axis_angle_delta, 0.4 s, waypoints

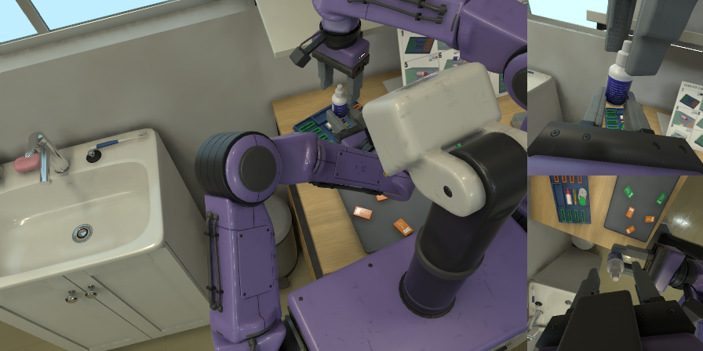R 474 -109 1208, 0 0 -100, -93 -37 0, 56. L 472 -109 1134, 99 -2 -17, -2 -100 0, 31. Base. Camera -71 197 1827, 56 -12 -82, -39 -91 -14

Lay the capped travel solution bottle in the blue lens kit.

right position: -0.4 -1.6 0.8; rotation: 0.85 -0.05 -0.52 20.2
left position: 0.0 0.0 0.0; gripper: 2.1
base: 0.0 0.0 0.0
